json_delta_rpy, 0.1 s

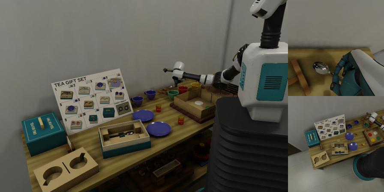R 424 -626 26, -1 2 -100, 11 -99 -2, 0, tips 18 38 106, 20 52 108, 6 44 67, -10 41 59, -22 41 54. Base. Camera 289 892 673, 23 -87 -43, -97 -25 -3

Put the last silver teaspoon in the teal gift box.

{"arm": {"position": {"x": 3.7, "y": 5.7, "z": 1.0}, "rotation": {"roll": 0.9, "pitch": 0.0, "yaw": 3.6}}}
